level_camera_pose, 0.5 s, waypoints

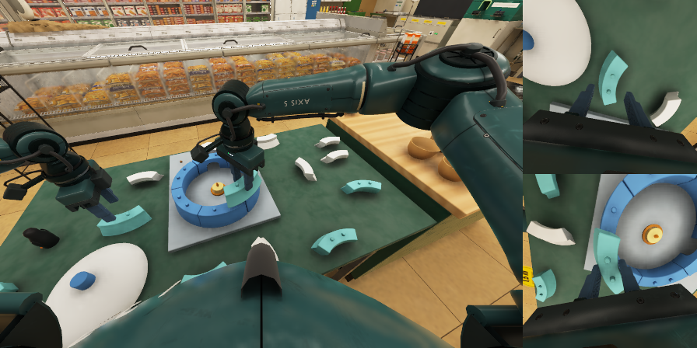R -49 341 305, 0 100 0, -75 0 66, 32. L -397 391 256, 0 100 0, -42 0 91, 54. Base. Head 0 46. Camera 480, 0 72 70, 100 0 0
R488585326500600500425500566032 L401598314500600500458500591054 B500500500 E500500

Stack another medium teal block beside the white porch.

R484586327500600500424500565000
